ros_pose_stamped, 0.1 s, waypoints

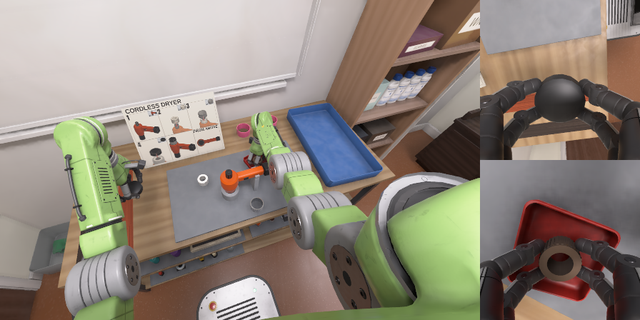R 635 -280 39, 0 0 -100, -63 78 0, 33, tips 19 -24 146, 18 25 147, -18 25 147, -18 -25 146. L 504 225 253, 0 -1 -100, -98 18 0, 40, tips 19 27 145, 18 -28 146, -18 -27 146, -18 28 146. Base. Head -17 53. Camera 105 -22 830, 57 -18 -80, -30 -95 0
right_pose: {position: {x: 0.6354, y: -0.2804, z: 0.0385}, orientation: {x: 0.332, y: -0.943, z: 0.001, w: 0.001}}
right_gripper: {position: 0.0330}
right_thumb: {thumb_x: 0.0187, thumb_y: -0.0241, thumb_z: 0.1464}
right_index: {index_x: 0.0184, index_y: 0.0249, index_z: 0.1467}
right_middle: {middle_x: -0.0184, middle_y: 0.0253, middle_z: 0.1467}
right_ring: {ring_x: -0.0184, ring_y: -0.0249, ring_z: 0.1464}
left_pose: {position: {x: 0.5038, y: 0.2252, z: 0.2534}, orientation: {x: 0.642, y: -0.767, z: 0.002, w: 0.003}}
left_gripper: {position: 0.0398}
left_thumb: {thumb_x: 0.0188, thumb_y: 0.0274, thumb_z: 0.1455}
left_index: {index_x: 0.0184, index_y: -0.0284, index_z: 0.1457}
left_middle: {middle_x: -0.0184, middle_y: -0.0268, middle_z: 0.1461}
left_ring: {ring_x: -0.0184, ring_y: 0.0275, ring_z: 0.1456}
base: {forward: 0.0000, left: 0.0000, turn_left: 0.000}
head: {pan: -0.301, tilt: 0.933}

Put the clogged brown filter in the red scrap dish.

right_pose: {position: {x: 0.6349, y: -0.2810, z: 0.0383}, orientation: {x: 0.320, y: -0.948, z: 0.001, w: 0.001}}
right_gripper: {position: 0.0361}
right_thumb: {thumb_x: 0.0187, thumb_y: -0.0255, thumb_z: 0.1464}
right_index: {index_x: 0.0184, index_y: 0.0269, index_z: 0.1468}
right_middle: {middle_x: -0.0184, middle_y: 0.0273, middle_z: 0.1467}
right_ring: {ring_x: -0.0184, ring_y: -0.0269, ring_z: 0.1463}
left_pose: {position: {x: 0.5032, y: 0.2256, z: 0.2536}, orientation: {x: 0.640, y: -0.768, z: 0.003, w: 0.003}}
left_gripper: {position: 0.0253}
left_thumb: {thumb_x: 0.0185, thumb_y: 0.0023, thumb_z: 0.1362}
left_index: {index_x: 0.0224, index_y: 0.0096, index_z: 0.1287}
left_middle: {middle_x: -0.0144, middle_y: 0.0074, middle_z: 0.1323}
left_ring: {ring_x: -0.0144, ring_y: -0.0095, ring_z: 0.1296}
base: {forward: 0.0004, left: 0.0000, turn_left: 0.001}
head: {pan: -0.292, tilt: 0.930}
